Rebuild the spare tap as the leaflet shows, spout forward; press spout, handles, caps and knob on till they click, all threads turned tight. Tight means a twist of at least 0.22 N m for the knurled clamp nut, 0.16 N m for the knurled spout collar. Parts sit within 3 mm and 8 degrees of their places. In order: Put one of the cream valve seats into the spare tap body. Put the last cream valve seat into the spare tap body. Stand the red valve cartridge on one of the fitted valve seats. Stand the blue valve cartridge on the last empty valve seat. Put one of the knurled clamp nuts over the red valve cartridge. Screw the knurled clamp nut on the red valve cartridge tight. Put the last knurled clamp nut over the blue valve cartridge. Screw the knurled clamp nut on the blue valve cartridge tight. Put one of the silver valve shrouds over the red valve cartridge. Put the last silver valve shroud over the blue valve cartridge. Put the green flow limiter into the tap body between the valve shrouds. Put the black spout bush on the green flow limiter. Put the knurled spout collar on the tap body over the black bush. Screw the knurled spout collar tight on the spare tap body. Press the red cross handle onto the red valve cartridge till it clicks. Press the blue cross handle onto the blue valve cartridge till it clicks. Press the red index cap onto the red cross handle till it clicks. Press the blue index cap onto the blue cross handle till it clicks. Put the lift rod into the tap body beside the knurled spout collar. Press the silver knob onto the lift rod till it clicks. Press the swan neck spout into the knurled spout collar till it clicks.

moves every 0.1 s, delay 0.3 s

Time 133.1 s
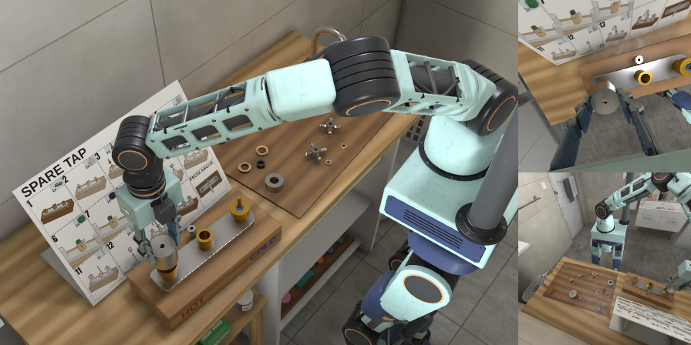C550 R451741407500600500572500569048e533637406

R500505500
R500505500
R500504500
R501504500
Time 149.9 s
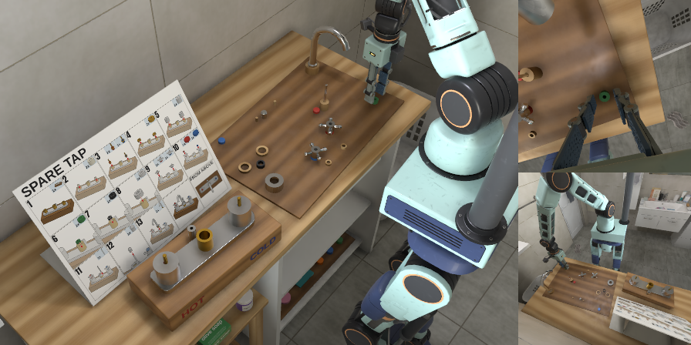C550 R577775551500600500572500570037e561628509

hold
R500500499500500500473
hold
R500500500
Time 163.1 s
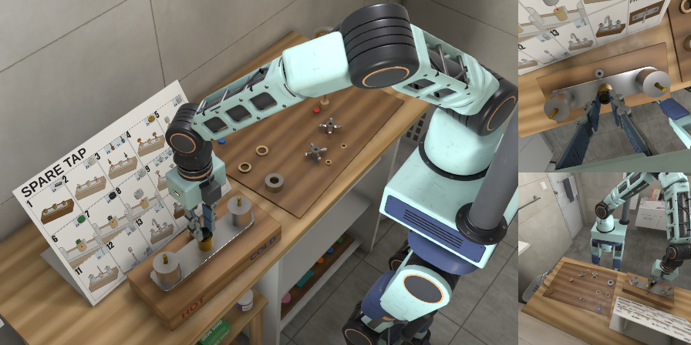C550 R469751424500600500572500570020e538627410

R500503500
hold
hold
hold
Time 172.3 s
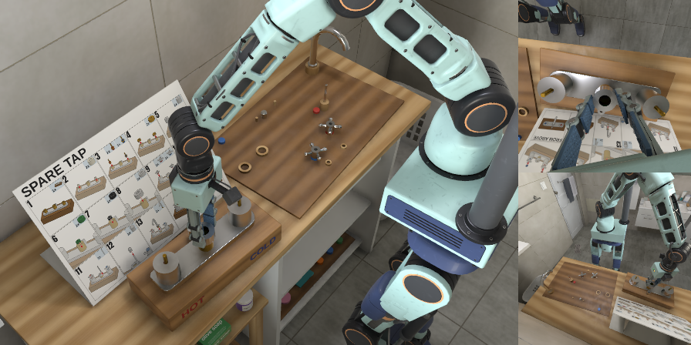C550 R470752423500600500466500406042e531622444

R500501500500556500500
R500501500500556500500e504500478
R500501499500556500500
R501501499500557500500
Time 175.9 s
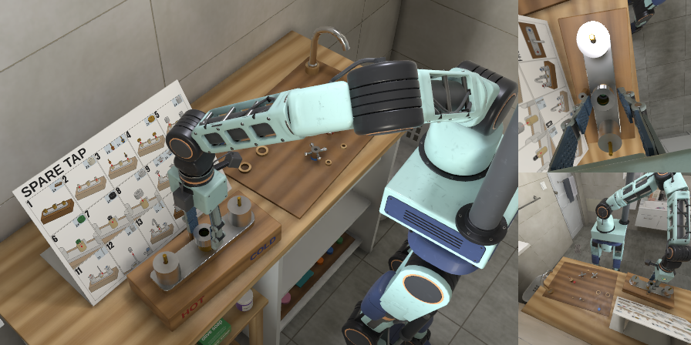C550 R470753424500600500584500445054e540637396

R500500500500443500500e498490515
R500499500500443500500
R500499499500444500500
R499500500500444500500
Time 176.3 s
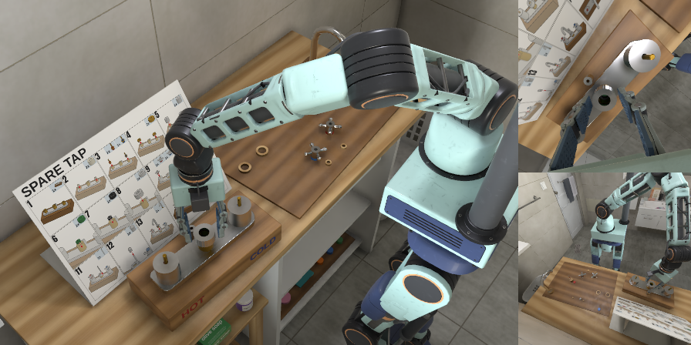C550 R470753424500600500596500528054e538632404

R500500500500444500500
R500500499500444500500e497493517
R500500500500444500500
R500500500500443500500
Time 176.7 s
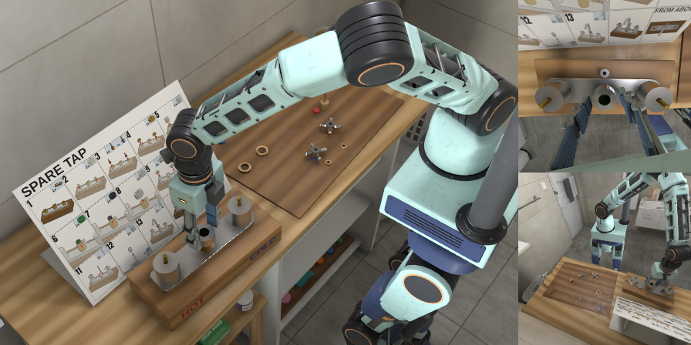C550 R469753424500600500541500591054e537627412

R500500500500444500500e497494518
R500500500500444500500
R501500499500444500500
R501500500500444500500e497497518
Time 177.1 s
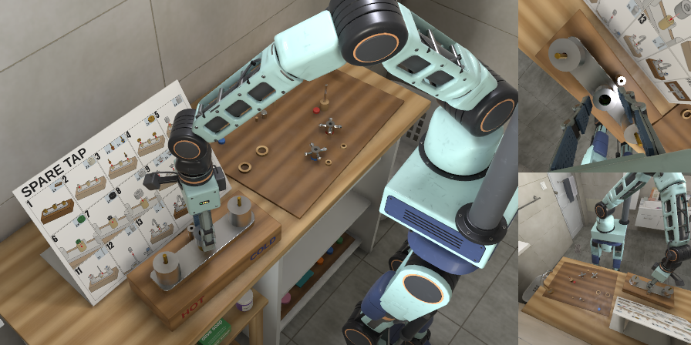C550 R469753424500600500456500590054e535624420

R501500500500444500500
R501500500500444499500
R500500501500444499500
R500500500500444500500e497500516
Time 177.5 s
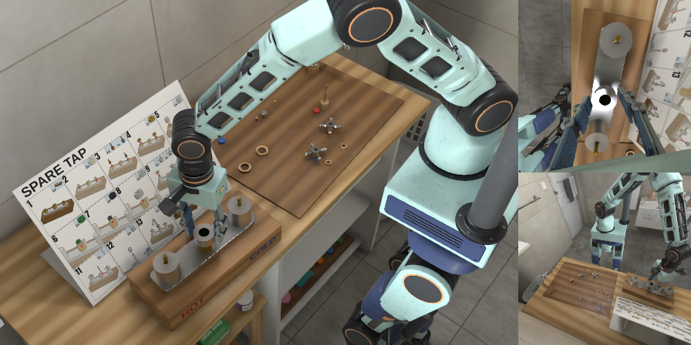C550 R470753424500600500406499535054e534622428

R500500500500444500500
R500500500500444500500
R500500501500448500479
R501500501500468500500
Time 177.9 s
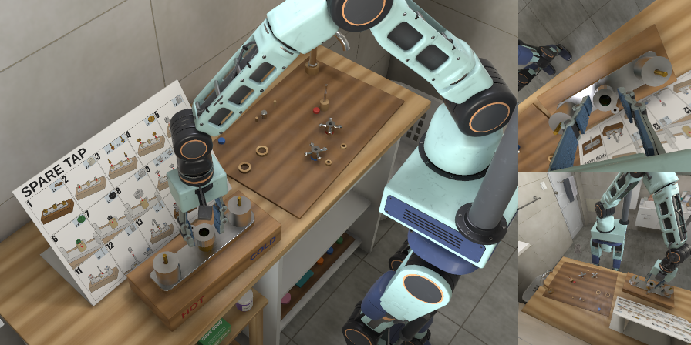C550 R470753423500600500418500442054e532622436

hold
R500500499500499500500
hold
hold
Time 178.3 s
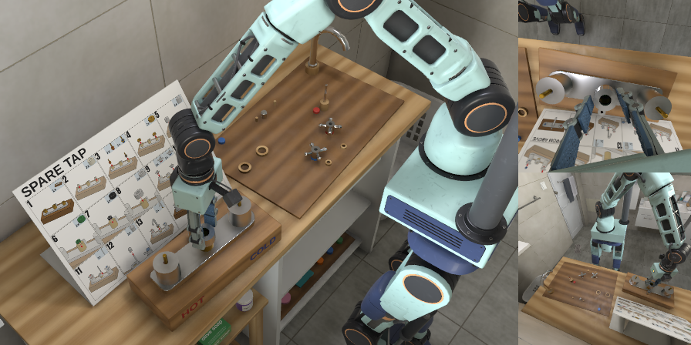C550 R470753423500600500466500406044e531622444

R500500500500504500500
R500501500500524500500e501499489
R500501500500546500500
R500501500500555500500
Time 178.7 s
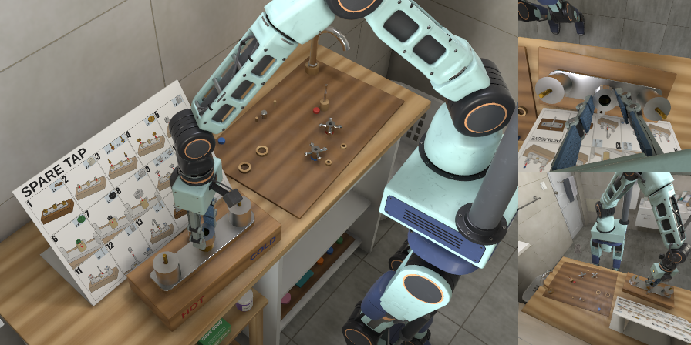C550 R470753423500600500466500406043e531622444

R500501500500556500500
R500500500500557500500e504501480
R500500500500557500500
R501500500500556500500
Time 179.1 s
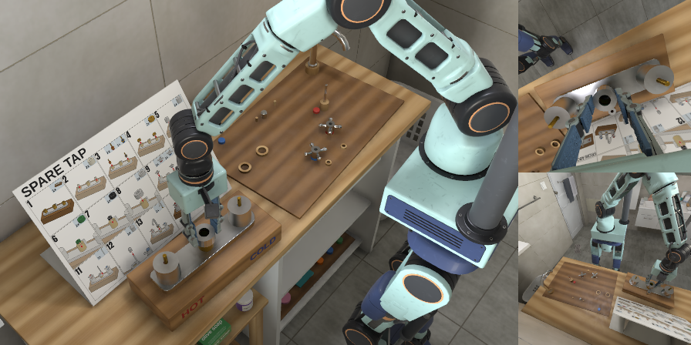C550 R470753423500600500415500448042e532622438

R501500500500557500500e504502479
R501500500500556500500
R501500500500556500500
R501500500500557500500
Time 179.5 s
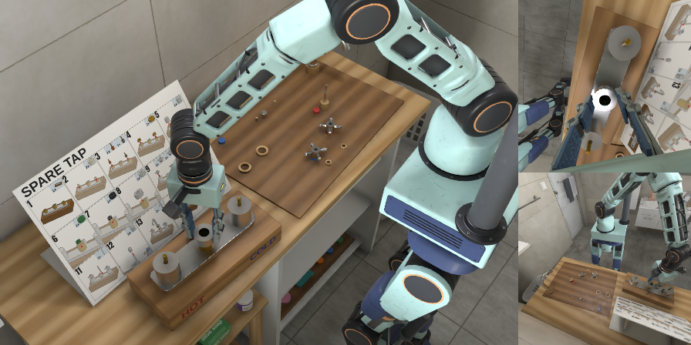C550 R470753423500600500402500522042e533622430

R501500500500556500500e504506479
R501500500500557500500
R501500500500556500500
R501500500500556500500
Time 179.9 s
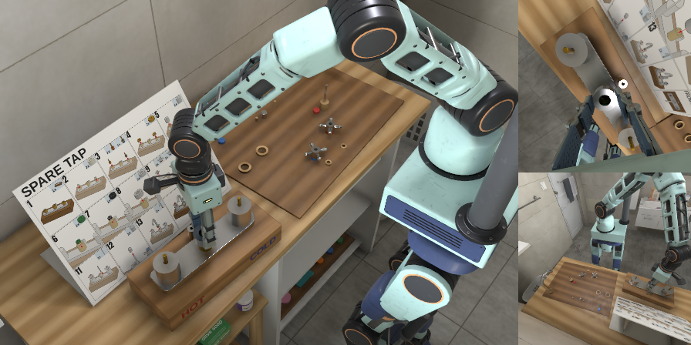C550 R469753424500600500463500593042e535624422

R501500500500556500500e503509479
R501500500500556500500
R501500500500556500500
R501500500500557500500
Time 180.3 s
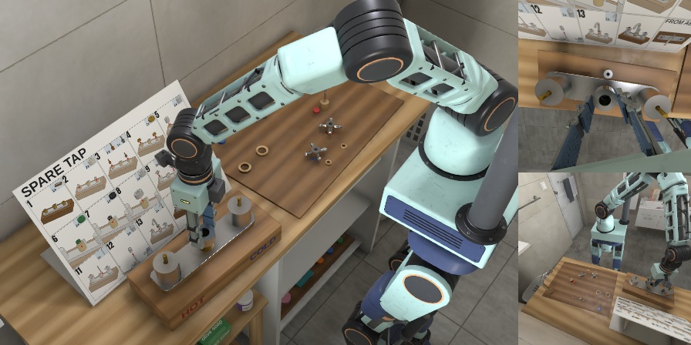C550 R469753424500600500547500588042e536627413

R501500500500557500500e503513480
R501501500500556500500
R501501500500556500500
R501501500500556500500e503514483
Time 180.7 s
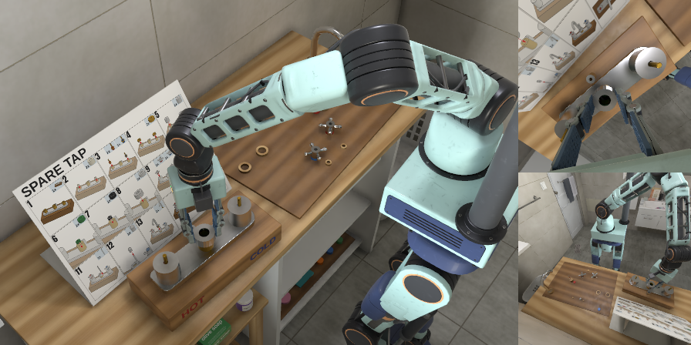C550 R469753425500600500598500521042e538631405

R500500500500552499500
R500500500500533499500
R500500500500511500500
hold
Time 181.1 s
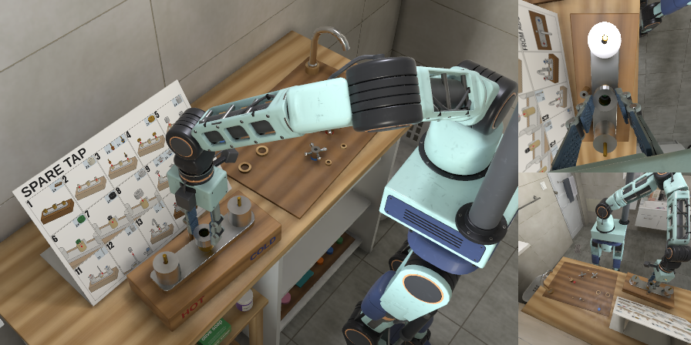C550 R470753425500600500580500440042e539636397

hold
R500500500500500500511
hold
hold
hold
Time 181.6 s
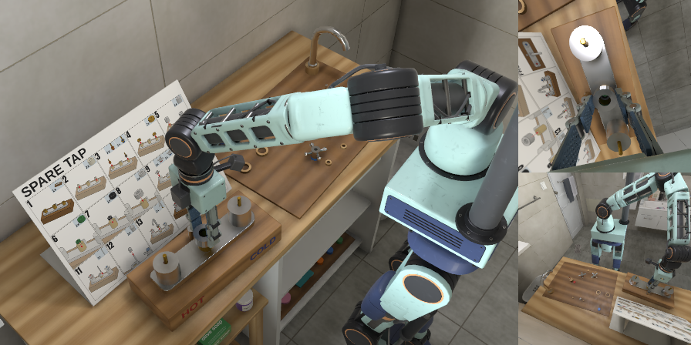C550 R470753425500600500567500426042e540639395

R500500500500487500500
R500500500500464500500e498492509
R499500500499449500500
R500500500500444500500
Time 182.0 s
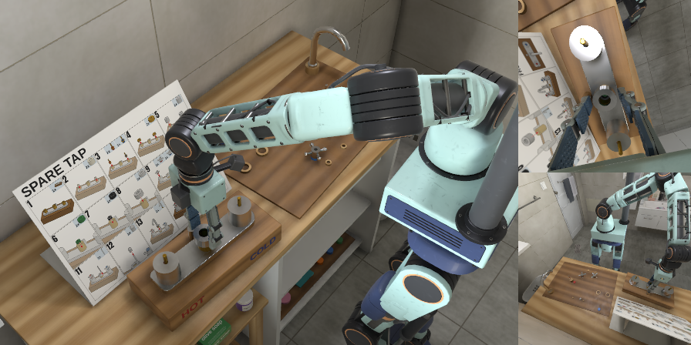C550 R470753425500600500567500426054e540639395

R499499500500444500500e498488515
R500499499500444500500
R500500500500444500500
R500500500500444500500
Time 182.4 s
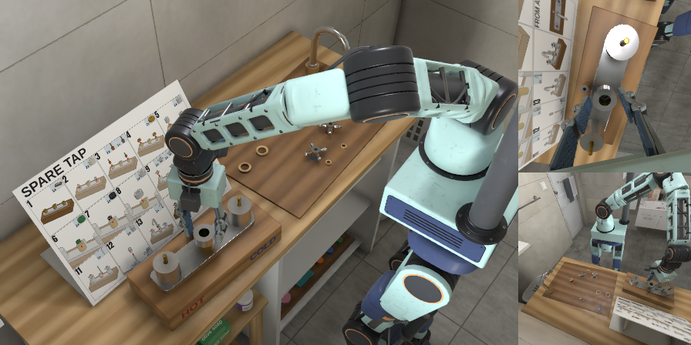C550 R470753425500600500599500485054e538634401

R499500500500443500500e497491517
R500500499500443500500
R500500499500444500500
R500500500500444500500
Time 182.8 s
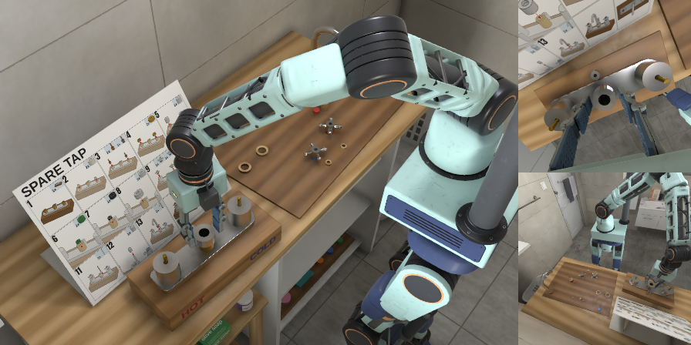C550 R470753424500600500576500566054e537629408

R500500500500444500500e497494518
R500500500500445500500
R500499499500443500500
R501500500500444499500e497496518
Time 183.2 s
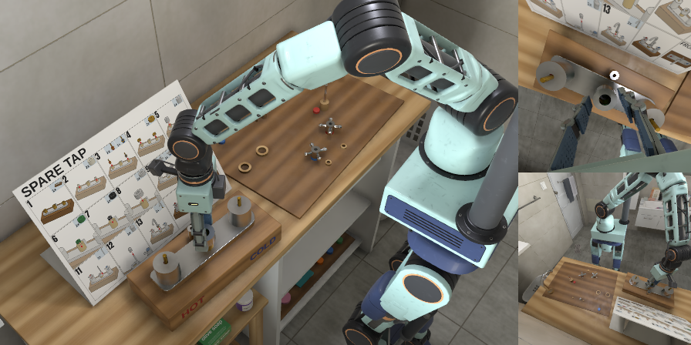C550 R469753424500600500498500600054e536625417

R501500500500444499500
R500500500500444500500
R500500501500444500500
R501500500500444500500e497498516
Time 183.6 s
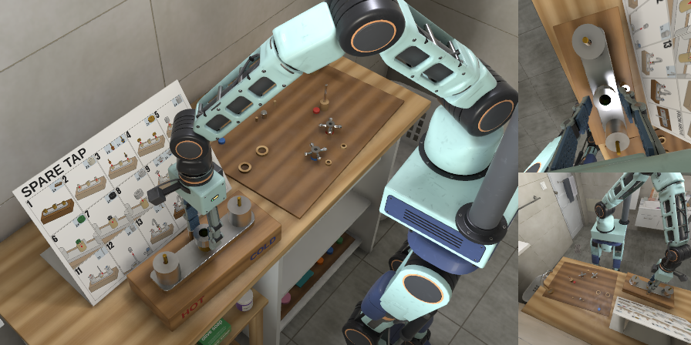C550 R470753424500600500423500563054e534623425

R500500500500444500500
R501501500500444500500
R500501501500444500500
R500500501500444500500
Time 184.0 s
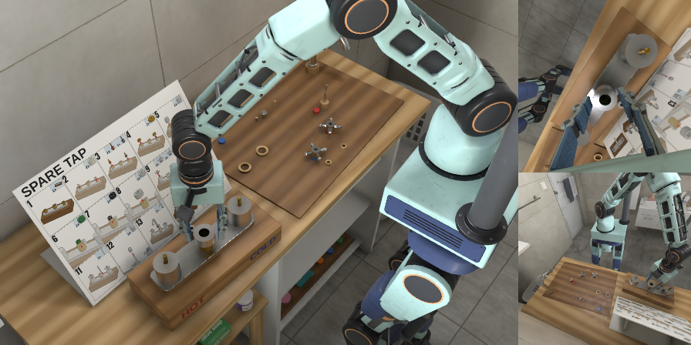C550 R470753424500600500402500482054e533622433

R500500500500457499478e498501512
R500500500500480499500
R500500499500495500500
hold
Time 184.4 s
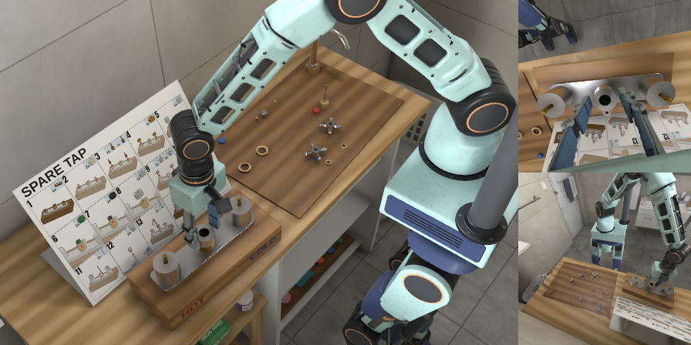C550 R470753424500600500450500414054e531622442

hold
hold
R500500500500514500500
R500500500500536500500
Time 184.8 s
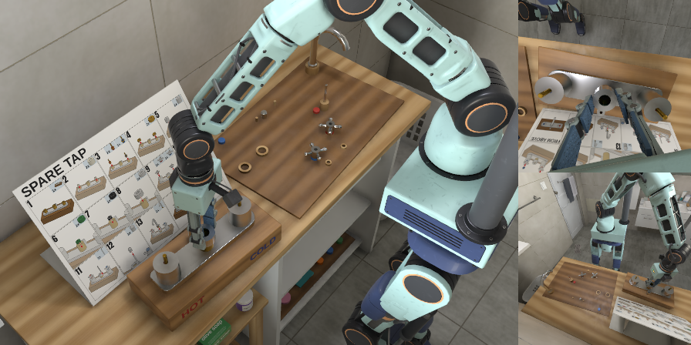C550 R470753423500600500467500406043e531622443

R500500500500551500500
R500500500500556500500
R500500500500557501500e505499479
R500500500500557501500
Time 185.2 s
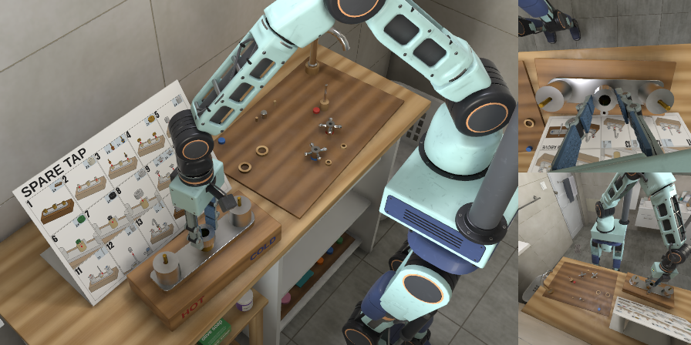C550 R470753423500600500444500417043e531622440

R501500500500556500500
R501500500500557500500
R501500500500556500500e505503478
R501500500501556500500
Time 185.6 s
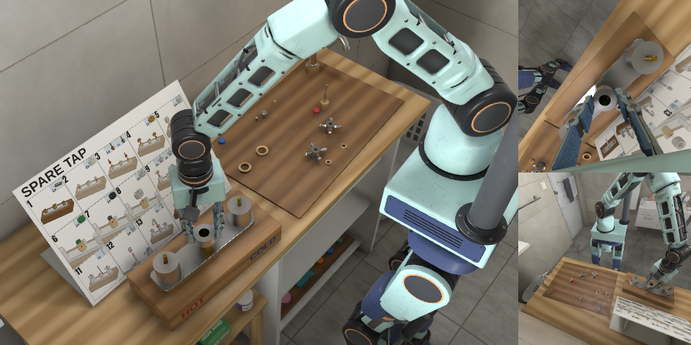C550 R470753423500600500402500478043e533622433

R501500500501557500500
R501500500500556500500
R501500500500556500500
R501500500500556499500e503507479
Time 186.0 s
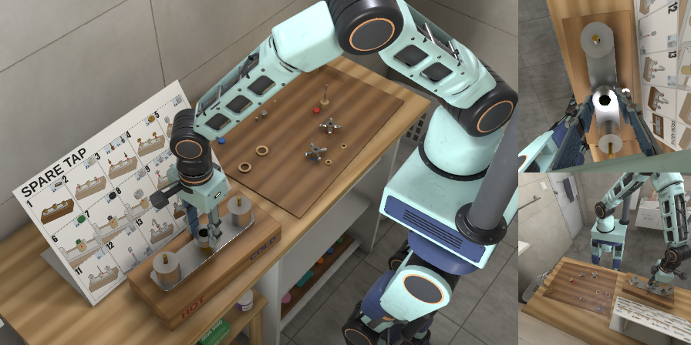C550 R469753424500600500427500569043e534623424

R501500500500556499500
R501500500500556500500
R501500500500556500500
R501500500500556500500e504511479
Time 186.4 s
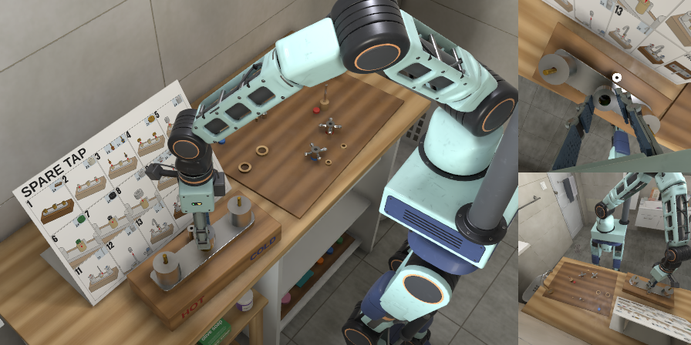C550 R469753424500600500506500600043e536626416

R501500500500557500500
R501500500500556500500
R501500500500556500500
R501499500500557499500e503514481
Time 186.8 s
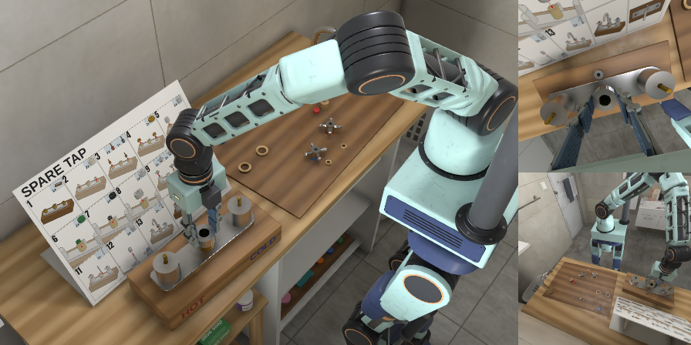C550 R469753424500600500580500560043e537630407

R501499500500556499500
R501500500500556499500
R500500500500544500500
R500499500500520500500
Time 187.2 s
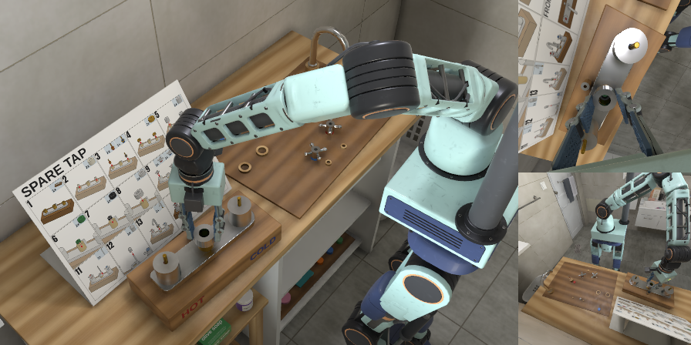C550 R470753425500600500598500478043e539635400

hold
R500499500500500500500
hold
R500499500500500500511
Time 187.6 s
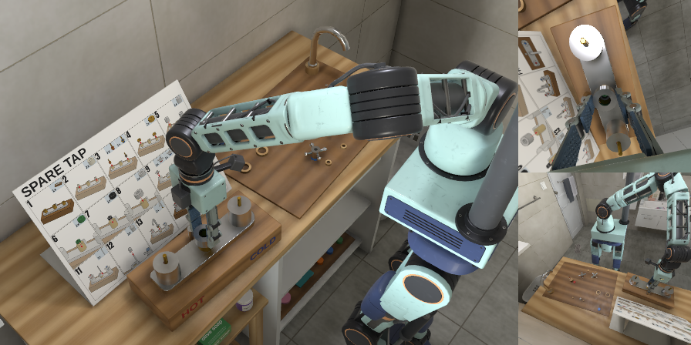C550 R470753425500600500568500426043e539638395

hold
hold
hold
R500501500500487499500e499500500
R500501500500464500500
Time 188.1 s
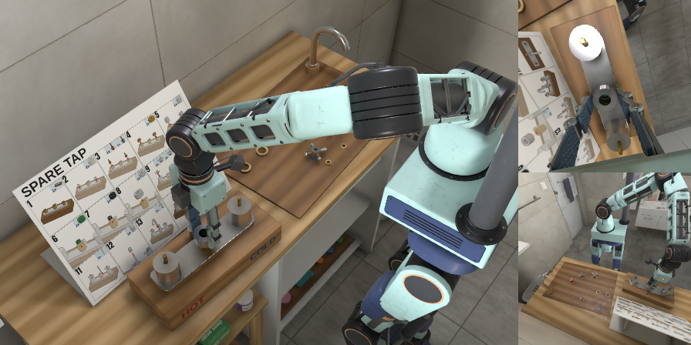C550 R470753425499600500567500426048e540638395

R500501500500449500500
R500499500500444500500
R499499500500444500500e498489515
R499500500500444500500
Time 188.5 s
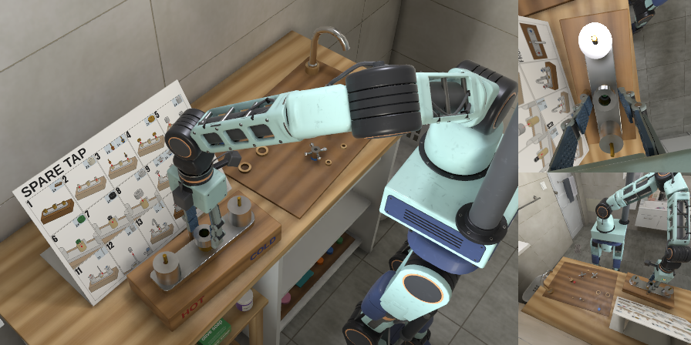C550 R470753424500600500584500446054e539637396

R500500500500444500500
R499499500500444501500
R500500499500444500500e497491517
R500500499500444500500
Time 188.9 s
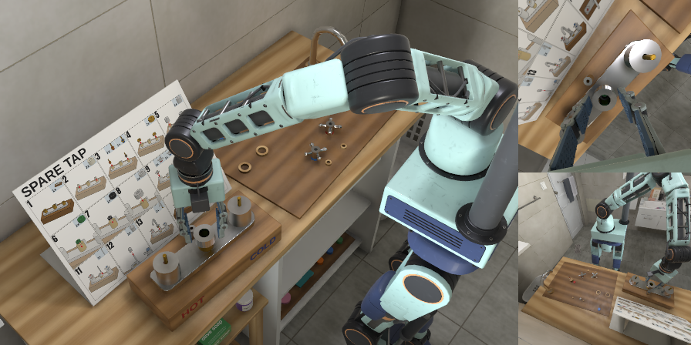C550 R470753424500600500598500518054e538632404

R500500499500444500500
R501500500500444500500e497493517
R500500500500444500500
R500500500500444500500
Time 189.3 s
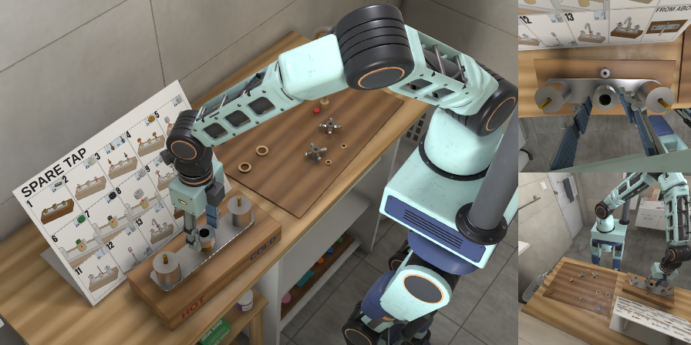C550 R469753424500600500541500591054e536627412

R500499500500444500500
R501500500500443499500e497496517
R501500500500443499500
R500500500500444500500
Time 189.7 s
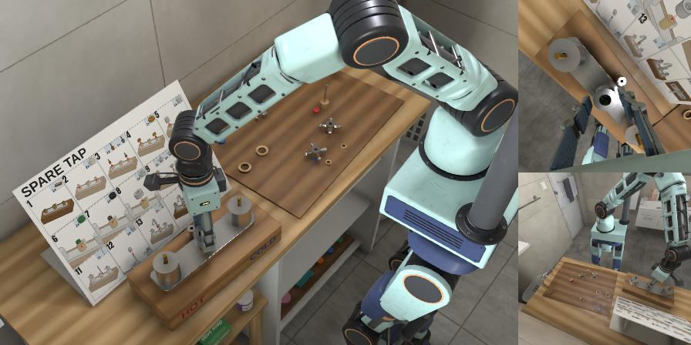C550 R469754424500600500457500590054e535624420

R500500500500445500500
R500500500500444500500
R500500500500444500500e497499517
R501500501500444500500
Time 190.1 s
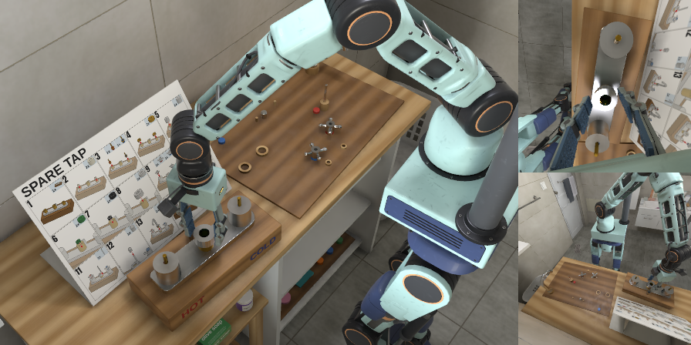C550 R470753424500600500403500525054e533623429

R501501500500444500500
R500501501500443500500
R500500501500457500478
R500500500500480500500
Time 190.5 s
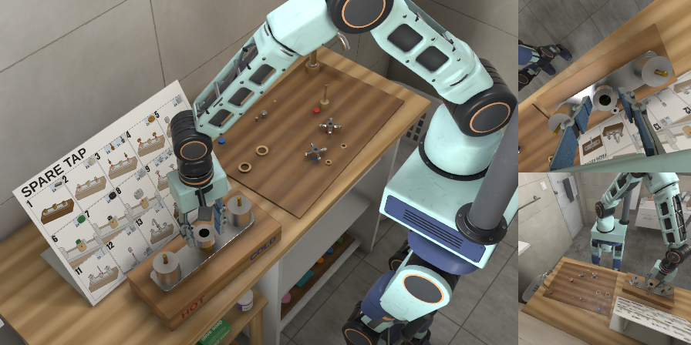C550 R470753423500600500418500443054e532622437

hold
R501500500500500499500
hold
hold
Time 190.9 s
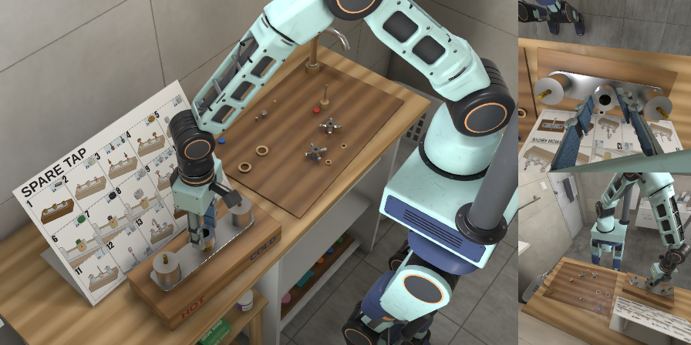C550 R470753423499600500466500406044e531622443

R501500500500513500500e501499492
R501500500500536500500
R501500500500552500500
R501500500500557500500
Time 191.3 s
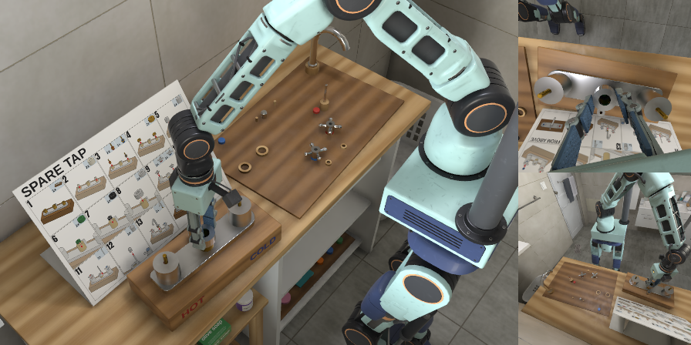C550 R470753423500600500466500406043e531623444

R501500499500556500500e504500478
R501500499500557500500
R501500499500557500500
R500500500500557500500
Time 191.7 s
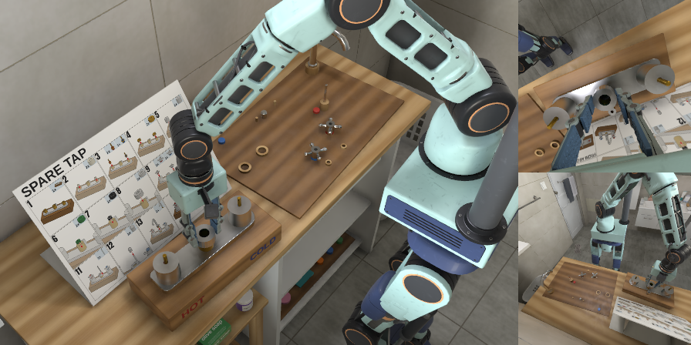C550 R470753424500600500415500448043e532622437

R500500500500558500500e504503478
R500500499500557500500
R500500499500557500500
R500500500500556500500
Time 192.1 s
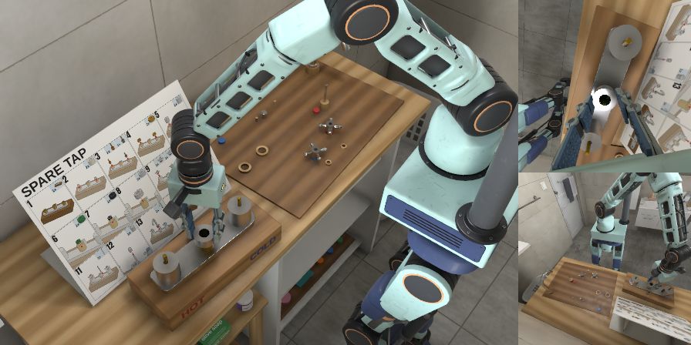C550 R470754424500600500405500532043e533623429

R500500500500556500500
R500500500500557499500e504508478
R500500500500557499500
R500500500500556500500
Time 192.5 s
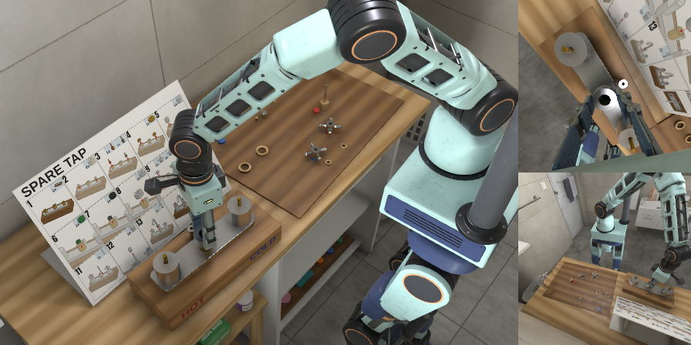C550 R469754424500600500463500593043e535624420

R500500500500556500500
R500500500500557500500e504511479
R500500500501557500500
R500500500501556500500
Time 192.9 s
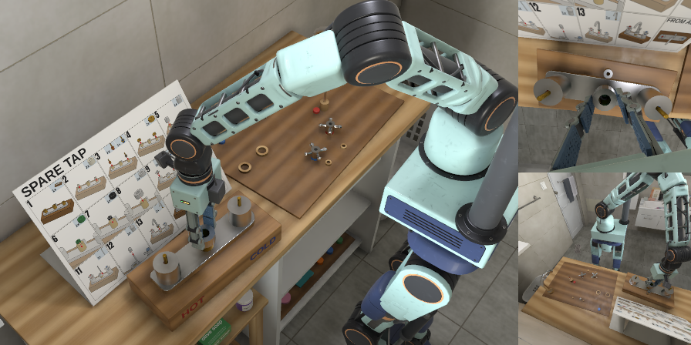C550 R469754424500600500546500589043e536628412

R500500500500556500500
R501500500500556500500e503513481
R500500500500556499500
R500500500500557499500
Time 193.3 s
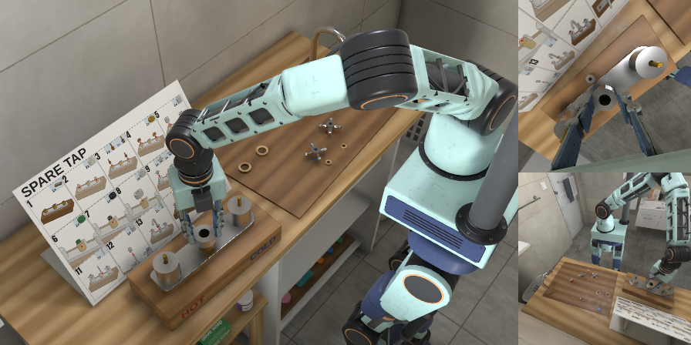C550 R469754424500600500598500521043e538632403

R500500500500543499500
R500500500500521500500
hold
hold
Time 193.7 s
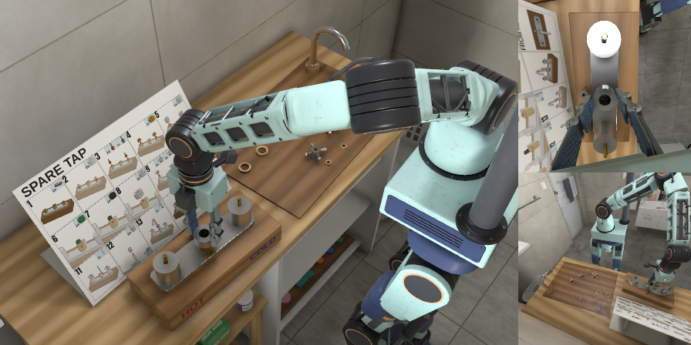C550 R470754424500600500580500440043e539638396

R500500500500500500511
hold
hold
hold
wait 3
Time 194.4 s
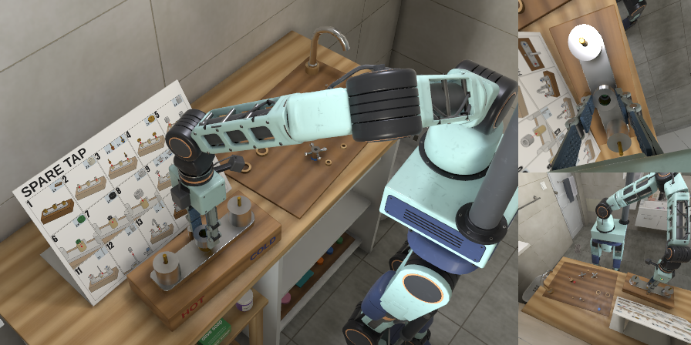C550 R470754424500600500567500426043e539639395

hold
R500500500500496500500
R500500500500476500500e499497504
R500500500500454500500
